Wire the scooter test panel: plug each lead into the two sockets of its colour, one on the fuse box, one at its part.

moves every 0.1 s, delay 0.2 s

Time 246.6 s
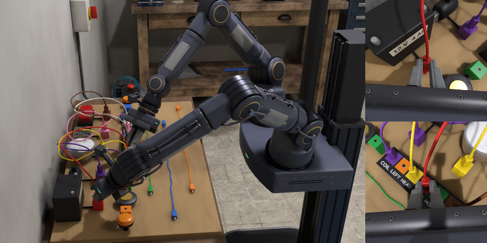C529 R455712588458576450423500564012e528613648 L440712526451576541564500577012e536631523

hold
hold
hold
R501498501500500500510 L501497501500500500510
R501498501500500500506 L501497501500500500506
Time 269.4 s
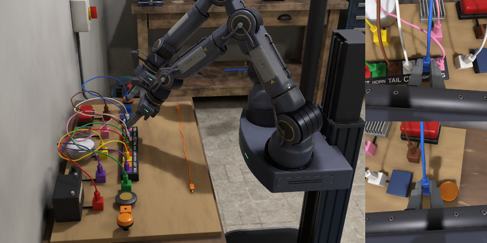C529 R447707675440577478465500594012e536604682 L452706620436577505508500600012e548610604

hold
L501499498
R501499498
hold
hold
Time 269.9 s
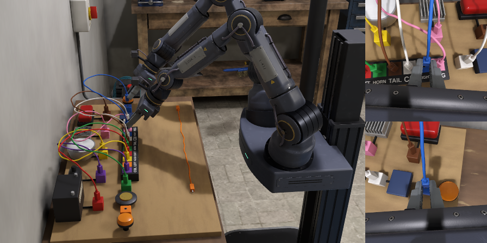C529 R447706675440577478465500594012e536604682 L452706620436577506509500600012e548609604

hold
hold
R502503499 L502504498
R502508498 L502509497
R502509499 L502509498
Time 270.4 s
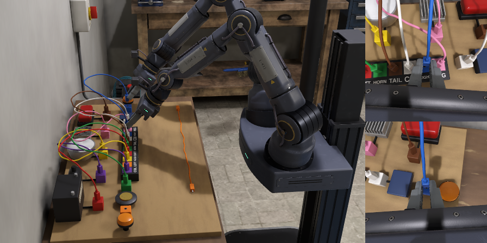C529 R447707675440577478465500594012e535604683 L452707620436577506509500600012e547610604

R501507499 L501508499
R501509499 L501509499
R501512499 L501513499
R501516499 L501517499
R500518499 L501520499
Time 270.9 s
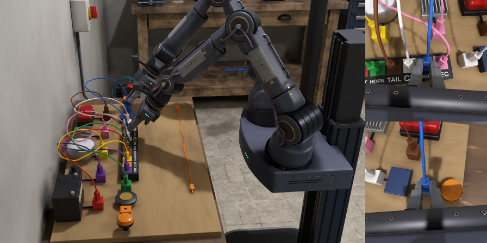C529 R447711675439576478465500594012e533607687 L453711619435576506509500600012e546612606

R501517499 L501520499
R501516499 L501517499
R501508499 L501508499
R501499499 L501500499499500496500
R502497499 L501498499
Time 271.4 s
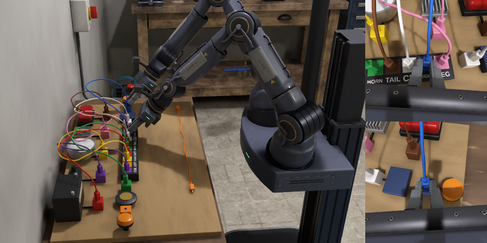C529 R447712675438575477465500594012e532608689 L452712619434575506508500600012e546613608

hold
hold
hold
hold
hold
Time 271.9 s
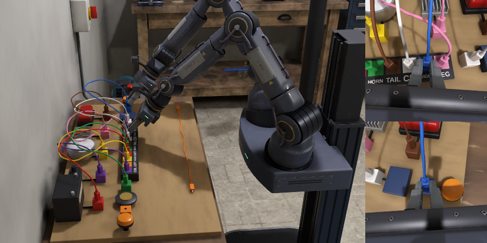C529 R447712675440577478465500594012e533607686 L452712619436577506509500600012e546612606

hold
hold
hold
hold
hold
